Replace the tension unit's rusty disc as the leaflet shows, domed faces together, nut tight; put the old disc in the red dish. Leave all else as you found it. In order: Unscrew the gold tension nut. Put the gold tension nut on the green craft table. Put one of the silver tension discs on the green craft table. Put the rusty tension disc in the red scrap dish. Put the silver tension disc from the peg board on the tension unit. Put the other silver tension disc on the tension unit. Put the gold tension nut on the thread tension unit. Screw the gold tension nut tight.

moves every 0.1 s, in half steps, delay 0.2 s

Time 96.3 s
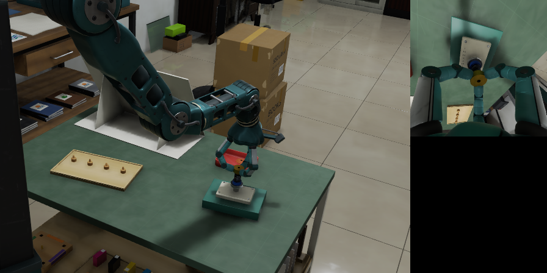C529 R538693556489598483447480418024t500480634i517510636m482510635e489627504

R498500500498492502500t500499500i501500500m499500500
R498502500500486502500t500499500
R500502498500476502500t500498500i501501500m499501500
R500500498498440500500t500498500i502501500m498501500
R500500498498404500500t500498500m498501500
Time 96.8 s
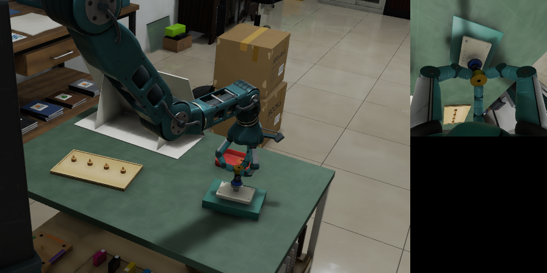C529 R538693556491598482456479413027t500478635i519511636m481511636e489627504

R500500500500386502500
R502500500500382502500t500499500
R504498502500380500500
R502500500500380502500t500500501i501501500m499501500
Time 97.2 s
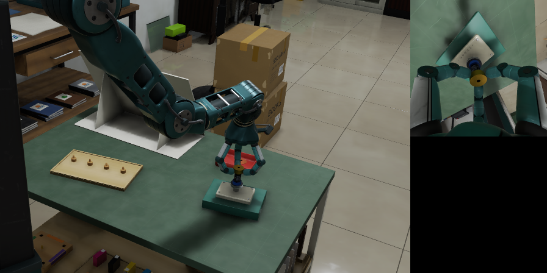C529 R539693555504598479521478405031t500476635i521512636m479512636e493625505

R502500502500380502500t500501500
R502500502500382502500
R500498502500382502500t500499500
R500498502500382502500t500499501
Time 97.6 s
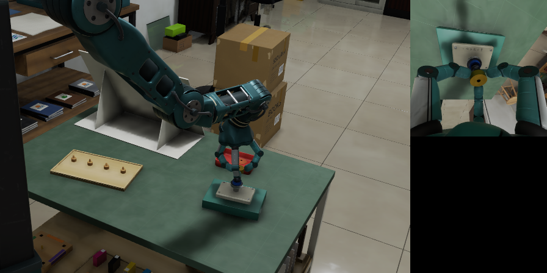C529 R539693556520598492592478467033t500476635i522512636m478512636e497619510

R500500502500382500500
R500500504500382500500
R498500502498382500500
R498498502498380500500
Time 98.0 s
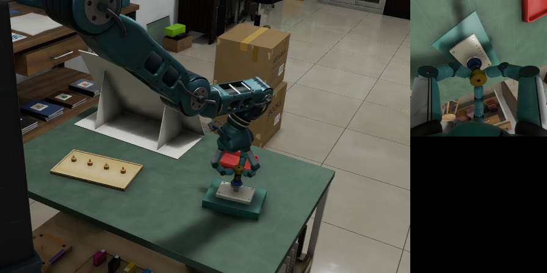C529 R539693557518598511584479550034t500475636i522513636m478513636e499615514

R496500502498380502500
R498500502500382502500i501500500
R498500500500382500500
R498500500500380500500
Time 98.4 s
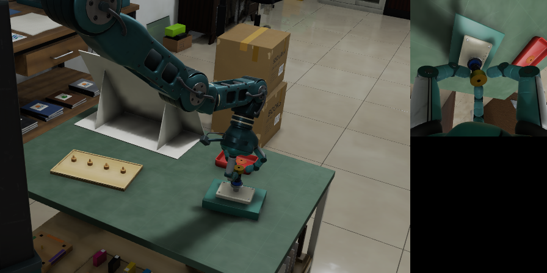C529 R539693557505598520525479595034t500475636i522513636m478513636e497615515

R496500500500382500500t500499500
R498500500500382500500
R498500498500382498500
R498500498500382498500
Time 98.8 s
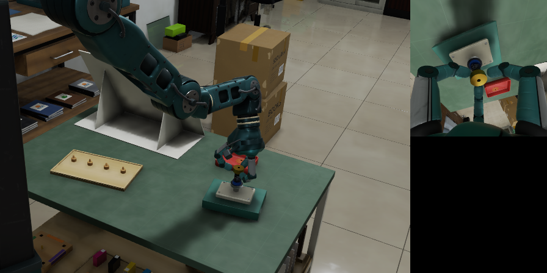C529 R538693557487598517443479579035t500474636i522513636m478513636e492621512

R498500498500382500500
R500500498500380500500
R500500498500380500500
R500502496500386500500
